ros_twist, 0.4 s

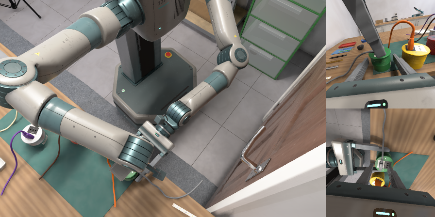R 457 -524 867, -25 -3 -97, 8 -100 1, 53. L 460 -533 813, 3 -97 -25, -100 -3 0, 90. Camera 689 -588 1719, -31 30 -90, 69 72 0

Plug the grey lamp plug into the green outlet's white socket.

right_twist: {linear: {x: 0.000, y: 0.000, z: -0.001}, angular: {x: 0.00, y: 0.00, z: 0.00}}
right_gripper: {position: 0.090}
left_twist: {linear: {x: 0.000, y: 0.000, z: 0.000}, angular: {x: 0.00, y: 0.00, z: 0.00}}
left_gripper: {position: 0.090}
